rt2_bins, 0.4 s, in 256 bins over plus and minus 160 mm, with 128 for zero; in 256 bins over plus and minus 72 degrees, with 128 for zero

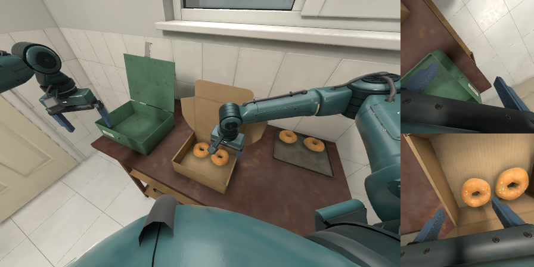R 418 -197 113, 15 -13 -98, 65 76 0, 91. L 529 274 248, 0 0 -100, 0 100 0, 110. Base. Head -13 45. Camera 109 -18 553, 69 -16 -71, -22 -97 0

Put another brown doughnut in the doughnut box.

0 60 104 126 128 127 115 8 128 128 128 128 128 128 0 128 128 128 128 128
